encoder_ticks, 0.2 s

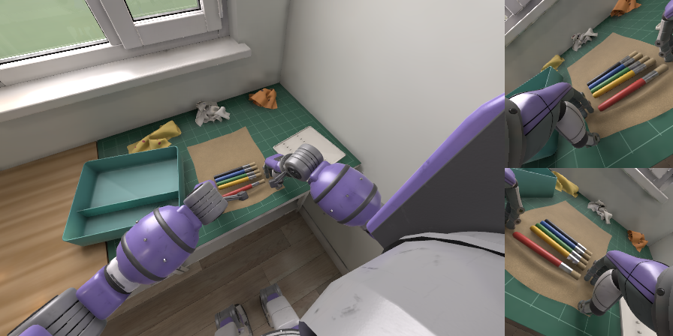R joints 5 31 -14 114 16 -68 23, 371 -228 22, -11 -1 -99, 99 4 -11, 40, tips 15 20 124, 24 74 125, 6 74 125, -10 40 66. L joints 38 18 -68 103 1 -86 71, 366 -17 22, -10 0 -100, -99 -3 10, 40, tips 15 -19 124, 24 -74 126, 6 -74 125, -10 -40 66. Torso joints 518. Base. Head -23 56. Camera 94 -28 601, 51 -22 -83, -40 -92 0
2107,2398,1894,3342,2232,1273,2304,40,15,20,124,24,74,125,6,74,125,-10,40,66,2484,2249,1270,3223,2058,1073,2854,40,15,-19,124,24,-74,126,6,-74,125,-10,-40,66,518,0,0,2048,1782,2689

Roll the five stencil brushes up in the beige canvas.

2106,2396,1893,3335,2230,1280,2303,40,15,19,124,24,74,126,6,74,125,-10,40,66,2482,2248,1269,3218,2056,1079,2855,40,15,-19,124,24,-74,126,6,-74,125,-10,-40,67,518,0,0,2048,1782,2689
